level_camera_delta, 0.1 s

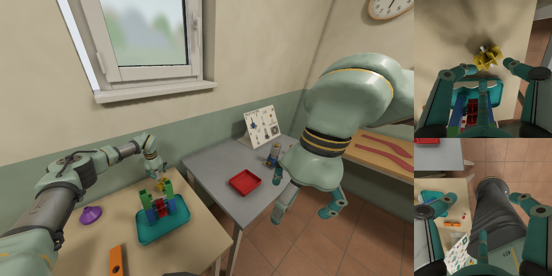R 188 278 196, 0 100 2, 11 2 -99, 104, tips 0 -60 147, 52 30 146, -52 30 147. L -273 573 562, 3 100 6, 49 -7 87, 44, tips 0 49 146, 18 -10 146, -18 -10 147. Base. Head 12 30. Camera 687, 0 50 87, 100 0 0

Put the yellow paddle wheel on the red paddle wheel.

Rt500499500i500500500m500500500 L500503500500500500499t500500500i500500500m500500500 B500500500 E500500
